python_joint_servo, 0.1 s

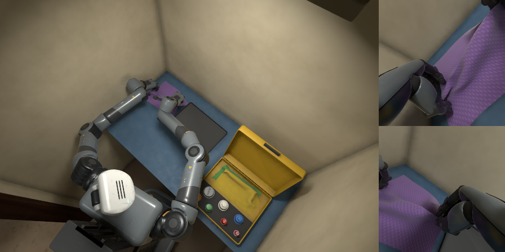R joints 89 8 -95 60 55 -57 97, 684 169 65, 6 15 -99, 99 -10 5, 0, tips 17 41 122, 24 55 124, 6 58 123, -14 43 57. L joints 34 49 -29 79 46 -55 7, 704 365 17, 6 13 -99, -97 24 -3, 38, tips 17 -19 123, 26 -75 124, 6 -74 124, -13 -41 63. Torso joints 591. Camera 102 -263 1261, 37 21 -91, 49 -87 0
right.servo_j([1.560, 0.142, -1.663, 1.048, 0.957, -0.988, 1.694])
right.gripper.move(0.000)
right.move_thumb(0.017, 0.041, 0.122)
right.move_index(0.024, 0.055, 0.124)
right.move_middle(0.006, 0.058, 0.123)
right.move_ring(-0.014, 0.043, 0.057)
left.servo_j([0.600, 0.863, -0.509, 1.384, 0.800, -0.961, 0.116])
left.gripper.move(0.038)
left.move_thumb(0.017, -0.019, 0.123)
left.move_index(0.026, -0.075, 0.124)
left.move_middle(0.006, -0.074, 0.124)
left.move_ring(-0.013, -0.041, 0.063)
torso.move(0.591)

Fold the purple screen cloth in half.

right.servo_j([1.567, 0.138, -1.657, 1.044, 0.964, -0.996, 1.688])
right.move_thumb(0.021, 0.069, 0.107)
right.move_index(0.023, 0.038, 0.116)
right.move_middle(0.006, 0.046, 0.117)
right.move_ring(-0.013, 0.042, 0.057)
left.servo_j([0.599, 0.861, -0.511, 1.376, 0.801, -0.956, 0.113])
left.gripper.move(0.034)
left.move_thumb(0.018, -0.022, 0.123)
left.move_index(0.026, -0.071, 0.124)
left.move_middle(0.006, -0.072, 0.124)
left.move_ring(-0.013, -0.041, 0.062)
